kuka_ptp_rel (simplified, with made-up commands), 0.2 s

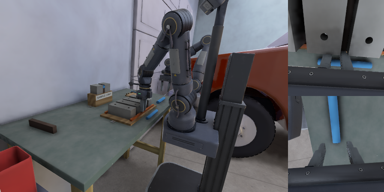R joints 0 -5 -4 128 -13 57 -86, 292 -238 905, 0 16 -99, 100 -1 0, 47. L joints -8 8 10 134 -28 48 38, 290 165 861, 0 0 -100, 0 -100 0, 17. Torso joints 424. Base. Camera -53 894 1167, 41 -87 -27, -89 -44 7

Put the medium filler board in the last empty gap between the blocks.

L: PTP_REL {A1 -0.04, A2 -0.54, A3 0.13, A4 -0.26, A5 0.47, A6 0.72, A7 -0.43}
